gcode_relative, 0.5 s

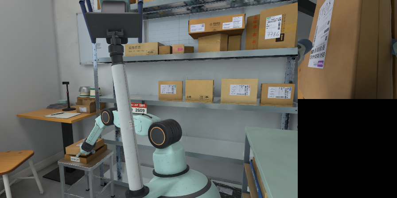R 802 141 551, 86 -13 -49, -48 6 -87, 115, tips 0 -64 147, 56 32 146, -58 34 146. Base. Camera -628 522 1169, 80 -57 -15, -58 -81 -2

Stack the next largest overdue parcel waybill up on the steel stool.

G91 G1 X-23.2 Y3.5 Z3.8 A0.0 B0.0 C0.0 S108.0
M100 (index) -0.3 -0.3 1.0
M100 (middle) 1.3 -0.9 0.1
